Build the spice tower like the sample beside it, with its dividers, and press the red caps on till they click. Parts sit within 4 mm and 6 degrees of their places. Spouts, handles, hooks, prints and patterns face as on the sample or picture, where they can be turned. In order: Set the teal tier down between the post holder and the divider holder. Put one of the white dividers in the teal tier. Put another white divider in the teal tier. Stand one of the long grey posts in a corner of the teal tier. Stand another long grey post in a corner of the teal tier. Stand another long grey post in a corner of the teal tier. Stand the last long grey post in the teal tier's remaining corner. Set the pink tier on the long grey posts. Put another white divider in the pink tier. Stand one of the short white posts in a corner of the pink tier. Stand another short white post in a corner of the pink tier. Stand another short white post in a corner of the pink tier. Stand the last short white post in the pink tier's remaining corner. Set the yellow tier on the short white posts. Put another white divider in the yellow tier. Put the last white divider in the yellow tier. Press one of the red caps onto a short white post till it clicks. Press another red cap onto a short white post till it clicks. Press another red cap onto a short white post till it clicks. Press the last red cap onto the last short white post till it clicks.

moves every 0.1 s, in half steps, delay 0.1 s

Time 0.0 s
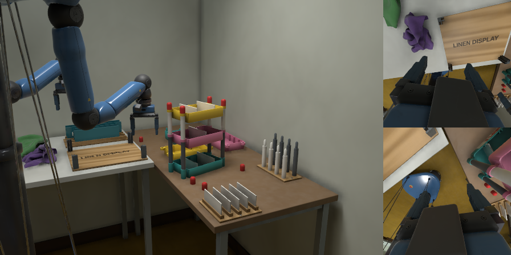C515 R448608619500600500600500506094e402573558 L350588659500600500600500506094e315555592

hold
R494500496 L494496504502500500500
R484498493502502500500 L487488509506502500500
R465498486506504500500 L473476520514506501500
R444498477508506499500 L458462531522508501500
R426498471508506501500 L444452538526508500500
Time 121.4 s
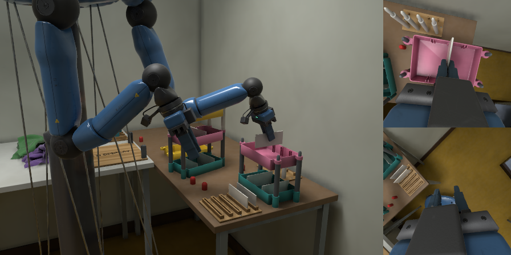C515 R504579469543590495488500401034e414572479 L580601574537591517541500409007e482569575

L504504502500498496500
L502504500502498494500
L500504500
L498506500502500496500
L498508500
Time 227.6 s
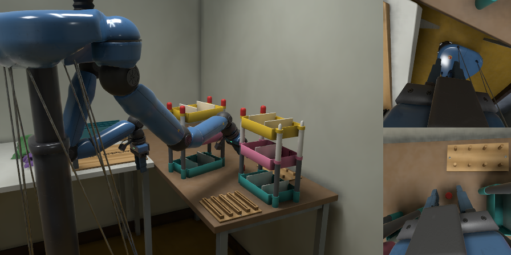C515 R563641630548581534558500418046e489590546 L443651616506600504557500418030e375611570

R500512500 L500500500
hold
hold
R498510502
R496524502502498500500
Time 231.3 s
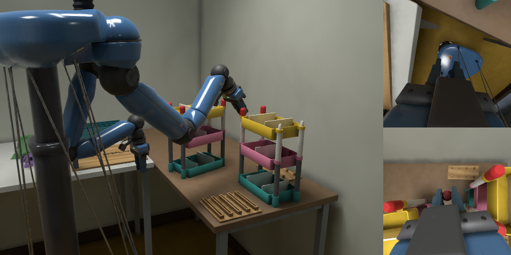C515 R560580620549579536559500419023e494583549 L443651617506600504557500418030e375611570

R543450425
R549470419
R553482416498500502500
R555486414
R555488414
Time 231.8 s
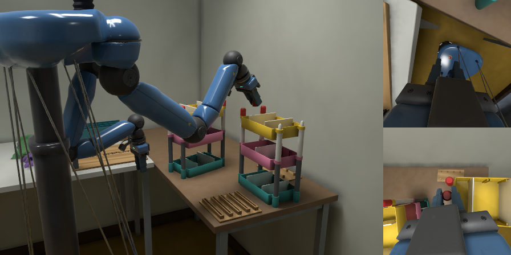C515 R573570598548580536559500419023e506582540 L443651616506600504557500418030e375611570

R555490416
R557492416498500502500
R557494416
R557496416
R559500416
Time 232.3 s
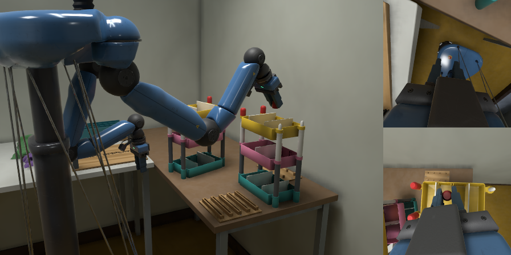C515 R588567574547581535559501420023e516580526 L443651616506600504557500418030e375611570

R559502420
R553504426
R546506435
R531512458
R515516481
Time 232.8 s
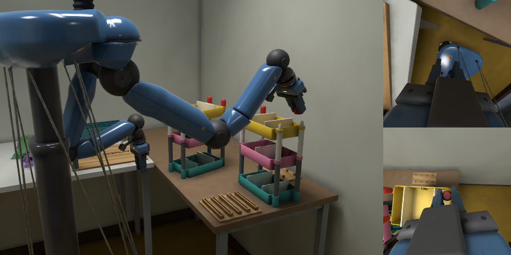C515 R603569553547581535559501420023e522579515 L443651616506600504557500418030e375611570

R504512494
hold
hold
hold
R502506500
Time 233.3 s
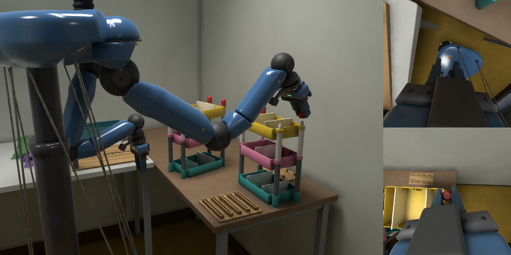C515 R603571552547581535559500419023e521579514 L443651617506600504557500418030e375611570

R502514500
R502520500
R500520500
R500522500
R500524500
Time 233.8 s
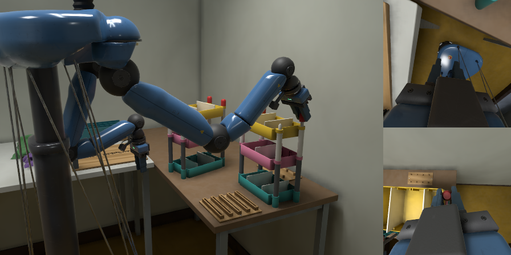C515 R604575552547581535559500419023e520582514 L443651616506600504557500418030e375611570

R498526500
R498528500
R500528500
R500536500
hold
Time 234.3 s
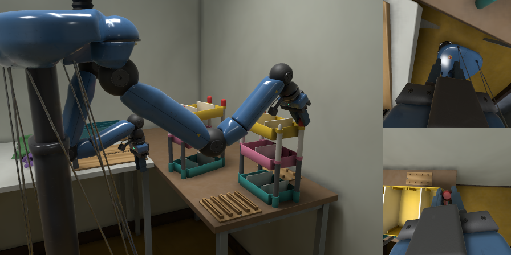C515 R603579552549579536559500419023e517585513 L442651616506600505557500418030e375611570

hold
R504520502
R504506502
R502502502
R500502500
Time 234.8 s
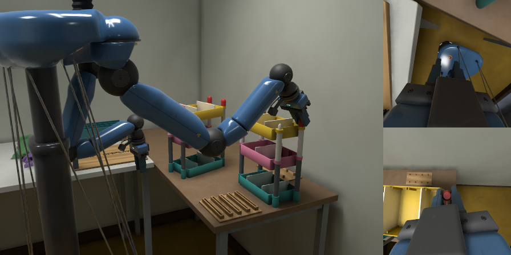C515 R604579552548580536559500419023e518584513 L443651616506600504557500418030e375611570

hold
hold
R500502500500500502523
R500502500
hold
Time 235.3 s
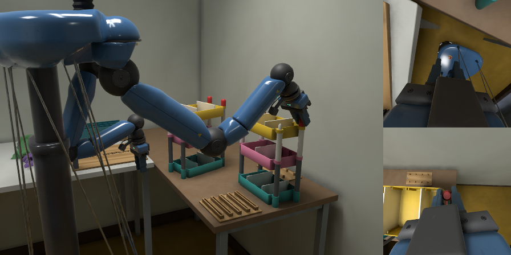C515 R604579552548580536559501419023e518584513 L443651616506600505557500418030e375611570

hold
hold
hold
R500490500 L504496506500498498500
R500478500 L515492513502496496500
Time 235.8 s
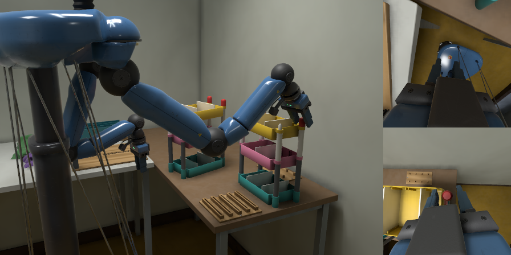C515 R604579552547581536559501419046e519583513 L443651617506600504558500418030e376611570

R496470494500502500500 L530484532506490494500
R489468483500504498500 L548474555509480489500
R480478463502508496500 L557472573511474489500
R466498440504514494500 L555474585511472489500
R453512427504516494500 L548482593509472491516
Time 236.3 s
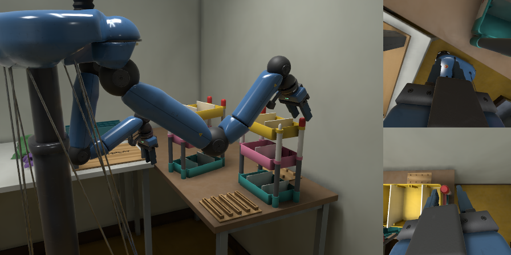C515 R599573544552579533554500416046e517586510 L456645633513598514572500431030e390616578

R445518423506516494500 L540490598508472494500
R437524430505518492500 L531498602506472496500
R428532442503520492500 L521508605504472498500
R421538459502518494500 L513512605504472498500
R416542473502518496500 L505512606504472498500
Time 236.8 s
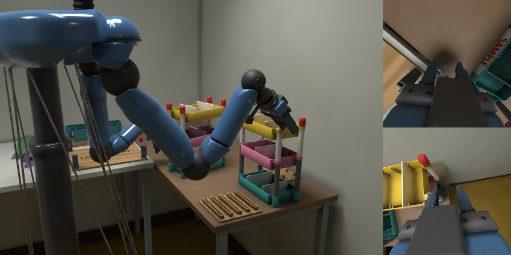C515 R581580527563573526539500408046e499603502 L464645662512597522588500453046e408618593

R419546481502516498500 L497512604502472500500
R425548481500514498500 L486508603504470500500
R441542482500512500500 L475504604506470500500
R461530486500508500500 L464504600506472500500
R480518493500504500500 L454500597506472500500
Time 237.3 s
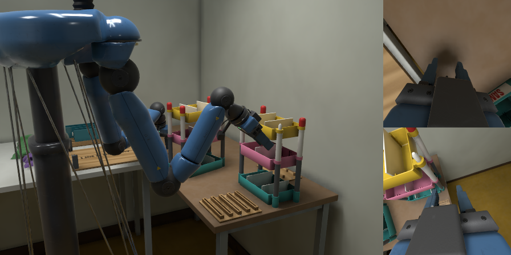C515 R563591522567572519527500404046e478614499 L460647691505596528598500479046e417615610

L446498594506472500500
L442496590506472502500
L439496588508472501500
R500500498 L439496588508472501500
L437494588508472501500
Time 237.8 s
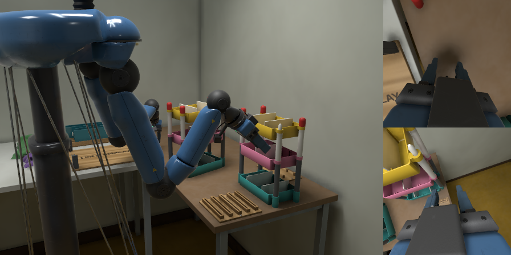C515 R562592522567572518526500403046e476614499 L444646717497594533600501507046e418610625

L437494588508472499500
L439496588506474500500
L441494586506474502500
L443494582506474502500
L452496567506480500500
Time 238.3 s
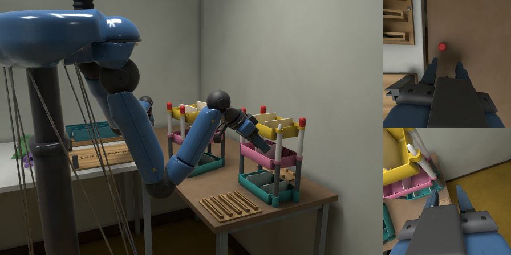C515 R562592522567572518526500403046e476614499 L427645741487592537595501532046e417601642

L469498544504486500500
L483498523504492500500
L495498508
hold
hold
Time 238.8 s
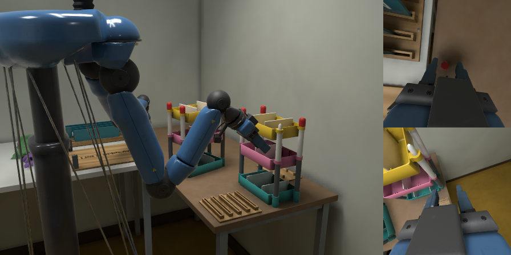C515 R562592522567572518526500403046e476614499 L423644748485591538592499539046e416597647

hold
L498510496498500502500
L497524492498498502500
L498538494
L498546496
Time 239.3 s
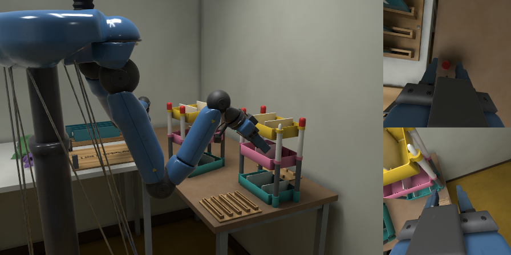C515 R562592522567572518526500403046e476614499 L423651747484591537592501539046e416598647

L500538500
L500526500
L500512500
hold
hold
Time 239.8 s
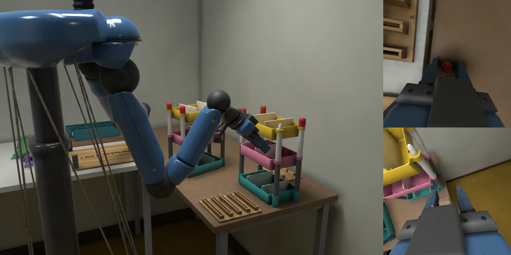C515 R562592522567572518526500403046e476614499 L422656747484591537592500539046e416598647

L500498500500500500460
L500500500500500500460
L500500500500500500460
hold
L500498500500500500469
hold
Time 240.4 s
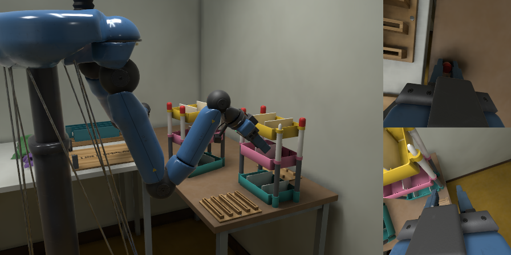C515 R562592522567572518526500403046e476614499 L423656747484591537592501539023e416598647

hold
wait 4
L500486500
L506470498500502500500
L528456492500506500500
L553448487500510500500
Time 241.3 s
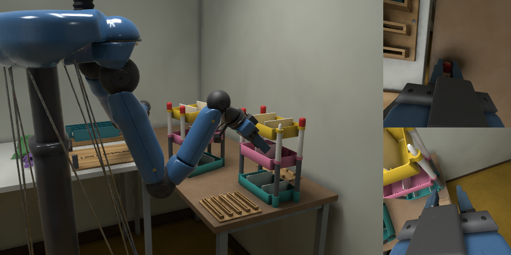C515 R562592522567572518526500403046e476614499 L427648746485591538593500536023e417598646

L575446481500512500500
L587448476498514500500
L591450476498516500500
L593450478500516500500
L591450478500516500500
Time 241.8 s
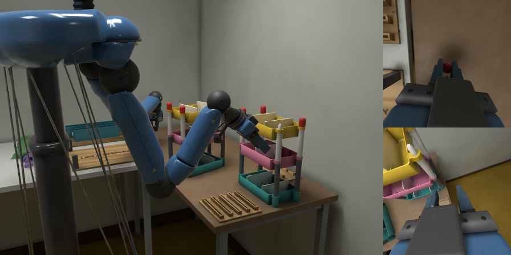C515 R562592522567572518526500403046e476614499 L449635740490591539597501524023e426597644

L591450478498516500500
L591450476498516500500
L591450476500516500500
L591450476500516498500
L591450478498516498500
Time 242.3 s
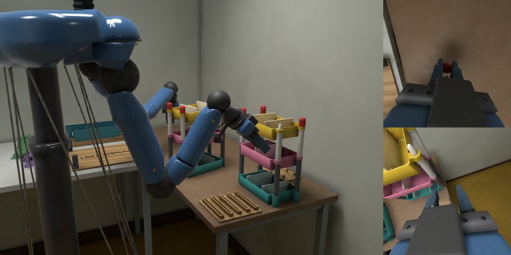C515 R562592522567572518526500403046e476614499 L474621733496592540600501509023e437592644

L591450476498516500500
L591450476500514500500
L591450476500514500500
L593448476500516500500
L593448476500516498500
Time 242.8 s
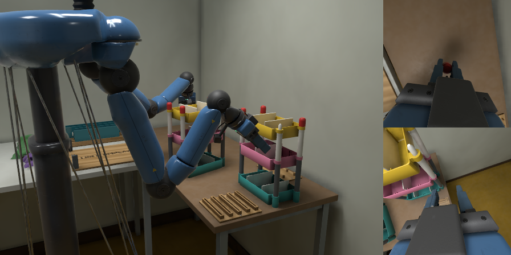C515 R562592522567572518526500403046e476614499 L500607726501592539600501494023e451582646

L591450476498516498500
L591450476498516500500
L591450476500516500500
L589448474500516498500
L588450468500518498500
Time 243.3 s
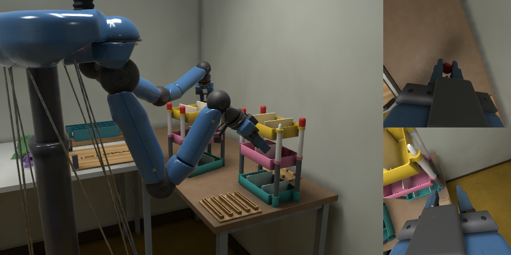C515 R562592522567572518526500403046e476614499 L525594719507592538598501479023e465566646

L586452461500518500500
L575456455500516500500
L544472469500510500500
L513492489
L500500500
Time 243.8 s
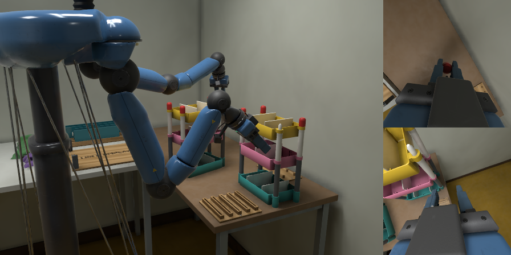C515 R562593522567572518526500403046e476614499 L541585710511592537595501468023e474555643

R498498502
hold
hold
L528482466500508500500
L554466432500516500500
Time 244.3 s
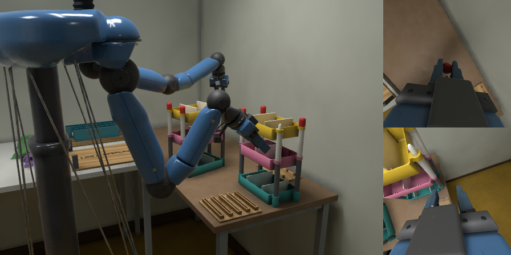C515 R562592522567572518526500403046e476614499 L543584708513592536594501466023e475554642

L559464414500518500500
L550470409498516500500
L544474407498516500500
L540474405498518500500
L538476405498518500500
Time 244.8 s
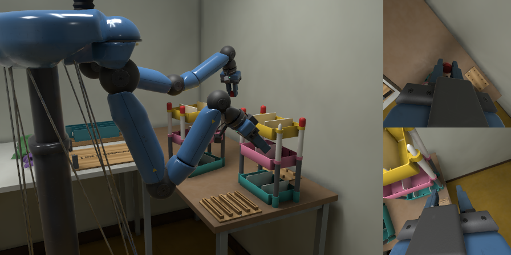C515 R562592522567572518526500403046e476614499 L558574680519593532586500449023e482555630

L540476405500516500500
L540476403500516500500
L538476401498516500500
L536478402498518500500
L534480402500518500500
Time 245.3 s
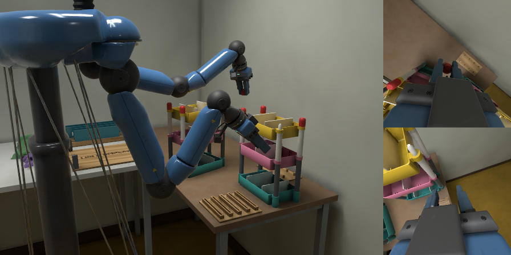C515 R562592522567572518526500403046e476614499 L567569655523593529578500437023e487554617

L528484400500516500500
L526488398500516500500
L521494396500518500500
L517498395500518500500
L513500393500518500500
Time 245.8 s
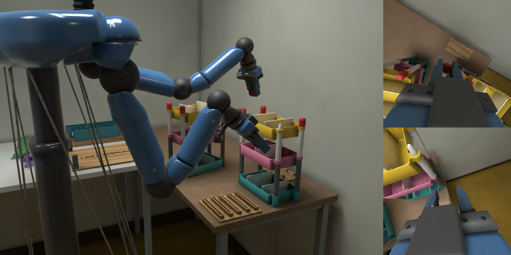C515 R562592522567572518526500403046e476614499 L574566626528593525566501425023e491555602

L509502395500516498500
L509504395500516498500
L509504395500518500500
L509502395500518500500
L509504393500516498500
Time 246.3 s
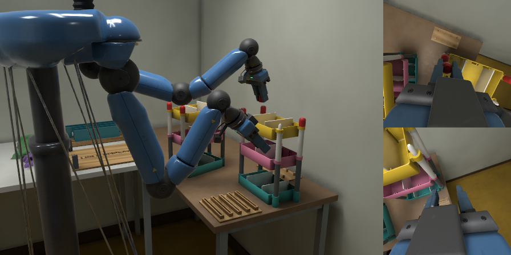C515 R562592522567572518526500403046e476614499 L576567597532592520552500415023e491557587

L509504393500516498500
L509504393500518498500
L509502395500518498500
L509502395500516498500
L509502393500516498500
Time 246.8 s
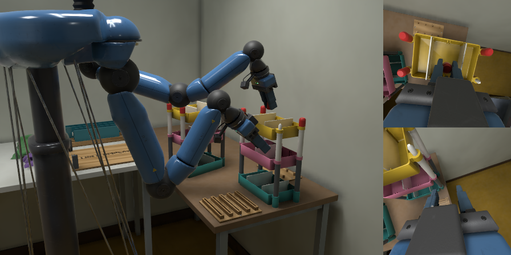C515 R562592522567572518526500403046e476614499 L579568567537592515538500408023e490555572

L507502395500518500500
L508502403500516500500
L509504413500514498500
L504512444500510498500
L500516474
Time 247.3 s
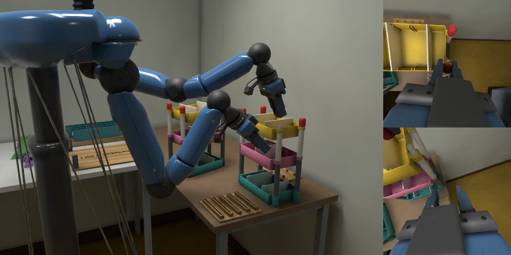C515 R562592522567572518526500403046e476614499 L580571542539591511525501403023e488548560

L499512492
hold
L500500500
hold
L500500500
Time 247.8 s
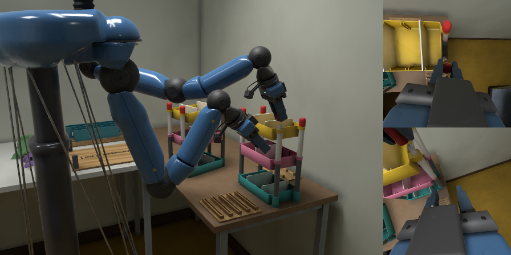C515 R562592522567572518526500403046e476614499 L581572541539591510525500403023e488548560

L500506500
L502514498502502498500
L502518498
L500518498
L498520500
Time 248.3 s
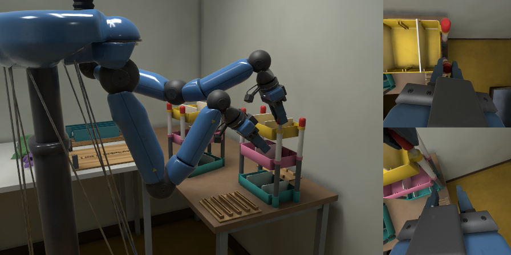C515 R562592522567572518526500403046e476614499 L581576541540591511524501403023e487551560

L498524500
L500526500
L500526500
L498526500
L500534500
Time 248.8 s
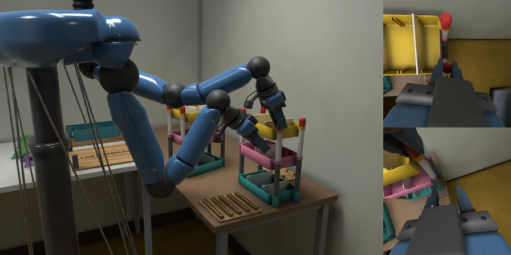C515 R561592522567572518526500403046e476614499 L581580541542590511524500403023e486554560

hold
hold
L500518502
L500504502
L502500500
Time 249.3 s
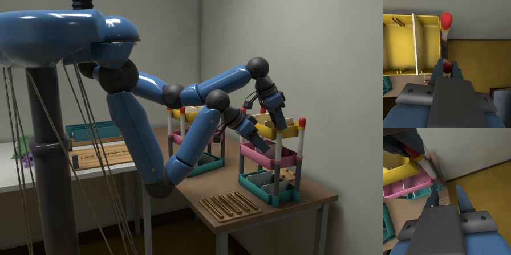C515 R562593522567572518526500403046e476614499 L581580541541591511524501403023e486554560

L500500500
hold
hold
hold
L500500500500500502523
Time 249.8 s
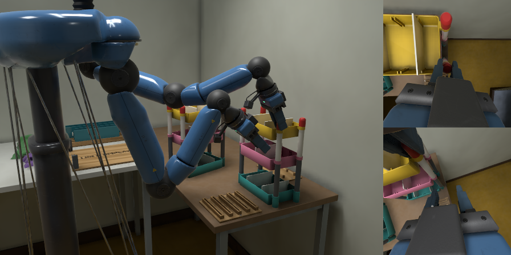C515 R562592522567572518526500403046e476614499 L581580541541591511524501403023e486554560

hold
hold
hold
hold
hold
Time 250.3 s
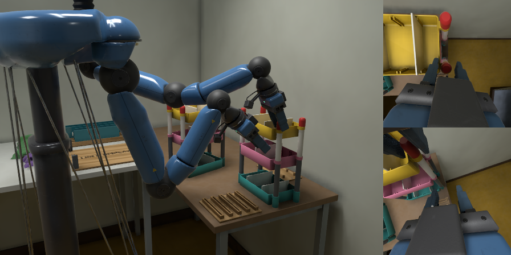C515 R562592522567572518526500403046e476614499 L581580541540591511524501403046e487553560

L500496500
L498488500
L498476500
L500464500500500496500
L502458500501500492500
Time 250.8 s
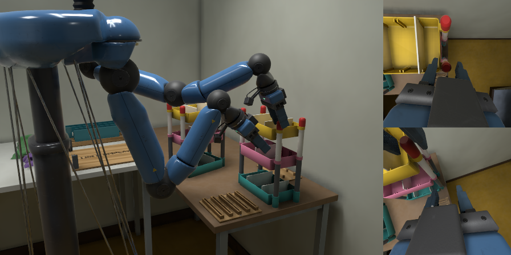C515 R562592522567572518526500403046e476614499 L581575541541591511524501403046e487551560

L502466500503500488500
L502480502505500484500
L502490502503500484500
L502492502501500488500
L502496500502500494500
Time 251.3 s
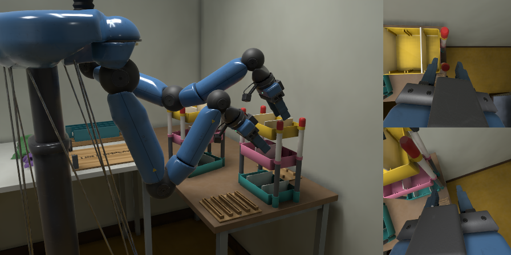C515 R562592522567572518526500403046e476614499 L582569541552584513524500403046e485557559

hold
L500500500
hold
hold
R500498500 L498498500
R500490500e502490502 L498490500e500492500
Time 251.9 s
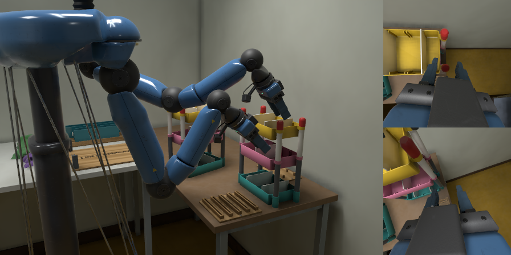C515 R562592522567572518526500403046e476614499 L582569541553584513524500403046e485557559

R500478500e500478502 L500478500e500476500
R498464500e502464502 L500464500e500464500
R498452500e508458503 L498452500e502456500
R498450500e510456503 L498450500e502454498
R500456500e504458502 L500456500e500458500
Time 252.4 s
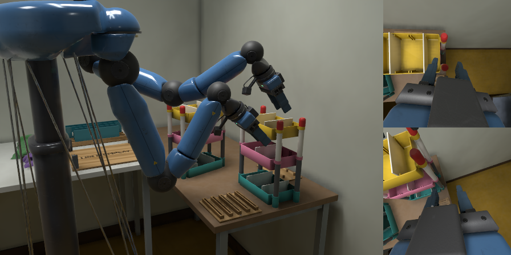C515 R562583522567572518526500403046e478605499 L582560541553584513524500403046e485547559

R500462500e500460500 L500462500e500460500
R500464500e498462500 L500462500e500462500
R498464500e498462500 L498462500e500462500
R498460500e500460502 L498460500e500460500
R500460500e500460502 L500460500e500460500
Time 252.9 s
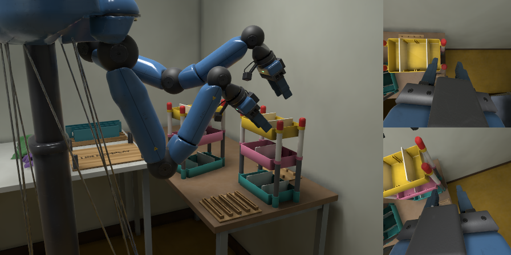C515 R562572522567572518526500403046e478594499 L582549541553584513524500403046e485537559

R500462500e500460500 L500462500e500460500
R500464500e498462500 L500464500e500462500
R500470500e492464499 L500470500e498466500
R498482500e488474499 L498482500e498478500
hold
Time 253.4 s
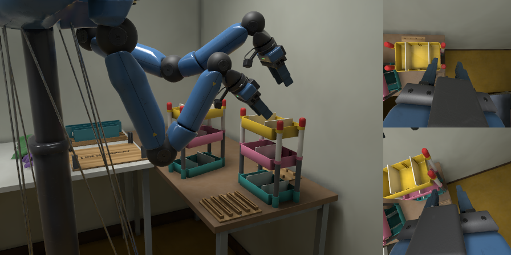C515 R562563522567572518526500403046e476584499 L582539541553584513524500403046e485527559

hold
hold
R502498500
hold
hold
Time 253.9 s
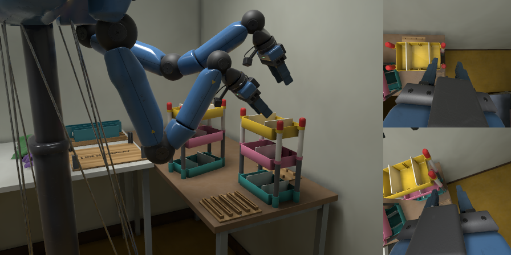C515 R562563522567572518526500403046e476584499 L582539541553584513524500403046e485527559

hold
hold
hold
hold
hold
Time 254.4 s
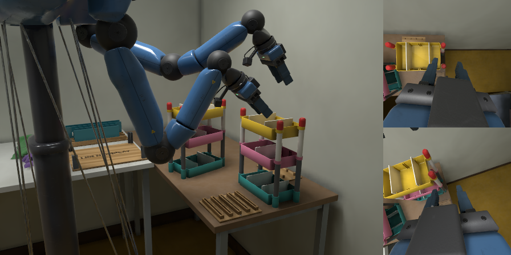C515 R562562522567572518526500403046e476584499 L582539541553584513524500403046e485527559

hold
hold
hold
hold
hold
